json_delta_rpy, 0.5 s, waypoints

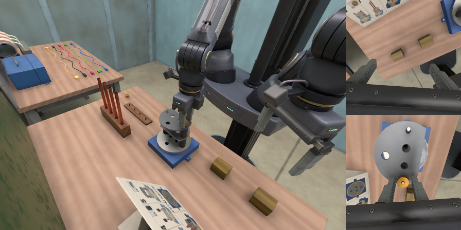R 424 72 181, 0 0 -100, -92 -39 0, 33. L 365 324 282, 0 0 -100, -34 -94 0, 110. Base. Camera 694 397 552, -43 -64 -64, -86 52 5

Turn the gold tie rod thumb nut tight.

{"right": {"position": {"x": 0.1, "y": -0.6, "z": -0.3}, "rotation": {"roll": 0.4, "pitch": 0.2, "yaw": 64.4}}, "left": {"position": {"x": -0.1, "y": 0.0, "z": 0.0}}, "base": {"forward": -0.1, "left": 0.0, "turn_left": 0.0}}
